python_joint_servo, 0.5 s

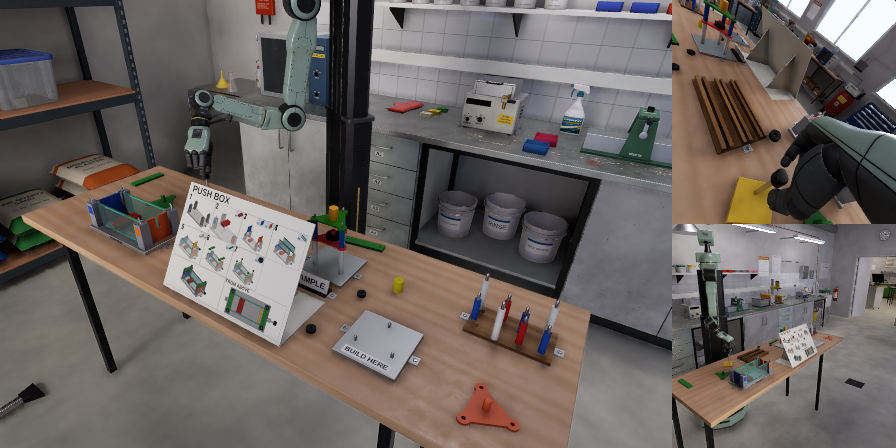R joints 3 2 109 34 -94 -61, 497 96 124, 0 0 -100, 42 91 -1, 23, tips 19 27 149, 20 85 150, 8 53 90, -13 48 80. Torso joints 822. Base. Camera 632 1605 734, -35 -80 -49, -92 39 2
arm.servo_j([0.059, 0.031, 1.895, 0.591, -1.644, -1.061])
arm.gripper.move(0.023)
arm.move_thumb(0.019, 0.027, 0.149)
arm.move_index(0.020, 0.085, 0.150)
arm.move_middle(0.008, 0.053, 0.090)
arm.move_ring(-0.013, 0.048, 0.080)
torso.move(0.822)
base.move(0.000, 0.000, 0.000)

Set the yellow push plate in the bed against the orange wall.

arm.servo_j([0.060, 0.027, 1.887, 0.590, -1.632, -1.070])
arm.gripper.move(0.016)
arm.move_thumb(0.019, 0.033, 0.149)
arm.move_index(0.020, 0.079, 0.150)
